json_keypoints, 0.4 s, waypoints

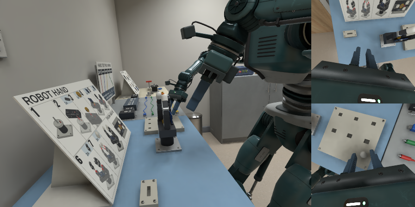R 426 -251 47, 48 30 -82, 53 -85 0, 40. L 425 247 206, 47 -17 -86, -34 -94 0, 18. Base. Camera 520 631 301, -2 -97 -22, -100 4 -8
{"right": {"points": [368.0, -287.6, 145.8, 410.1, -225.9, 47.4, 442.0, -276.3, 47.5]}, "left": {"points": [367.9, 268.1, 309.3, 418.2, 229.4, 205.6, 431.0, 265.1, 205.5]}, "base": [0.0, 0.0, 0.000]}

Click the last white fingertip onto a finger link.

{"right": {"points": [371.1, -285.2, 134.5, 413.3, -223.5, 36.1, 445.2, -273.9, 36.2]}, "left": {"points": [367.9, 268.1, 309.2, 418.2, 229.4, 205.6, 431.0, 265.1, 205.4]}}
